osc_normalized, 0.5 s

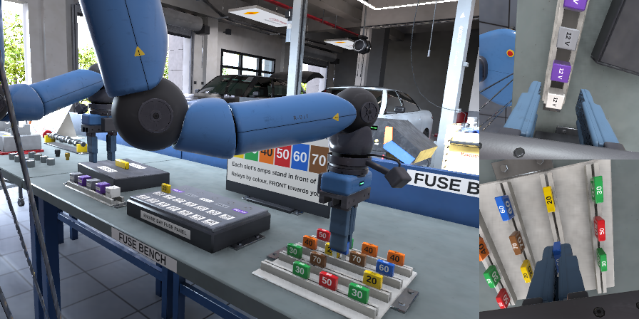R 440 -399 939, 1 -1 -100, -100 -3 -1, 8. L 365 305 984, 0 0 -100, 100 3 0, 44. Base. Camera -115 -655 1176, 73 66 -18, 68 -73 5

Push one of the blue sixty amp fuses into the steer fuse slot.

[-0.063, 0.659, 0.205, 0.000, 0.000, 0.000, 1.00, 0.000, 0.000, 0.000, 0.000, 0.000, 0.000, 0.07, 0.000, 0.000, 0.000]
